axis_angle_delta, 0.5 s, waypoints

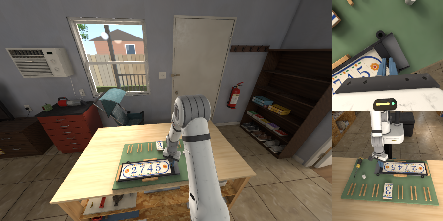R 502 19 44, 0 0 -100, -47 -88 0, 8. Camera 14 136 749, 87 -14 -48, -16 -99 0

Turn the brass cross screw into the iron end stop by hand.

position: -0.1 0.1 0.0; rotation: -0.01 0.00 -1.00 71.4; gripper: 0.5
